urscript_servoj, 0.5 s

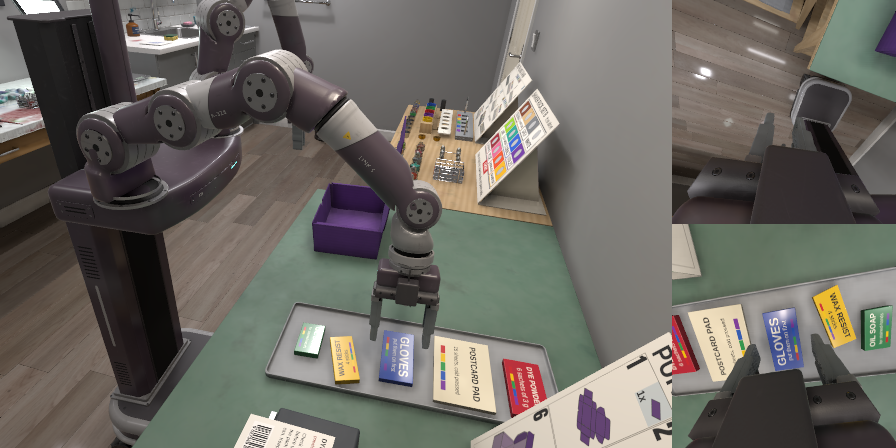R joints 6 68 -12 74 -16 49 93, 589 -293 64, 1 -21 -98, -100 -2 -1, 74. L joints 46 11 13 137 1 19 -42, 232 365 125, 0 0 -100, 8 -100 0, 28. Torso joints 684. Base. Camera 563 -820 574, -15 85 -51, 98 20 5
servoj([0.1098, 1.1813, -0.2159, 1.2987, -0.2759, 0.8572, 1.6180]) # right
rq_move(54) # right
servoj([0.8042, 0.1884, 0.2320, 2.3972, 0.0114, 0.3257, -0.7338]) # left
rq_move(178) # left
set_torso([0.684])
set_base([0.000, 0.000, 0.0000])

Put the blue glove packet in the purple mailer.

servoj([0.1066, 1.2221, -0.2054, 1.2680, -0.2809, 0.8395, 1.6281]) # right
rq_move(70) # right
servoj([0.8034, 0.1888, 0.2319, 2.3968, 0.0110, 0.3259, -0.7324]) # left
set_base([0.000, 0.000, 0.0002])
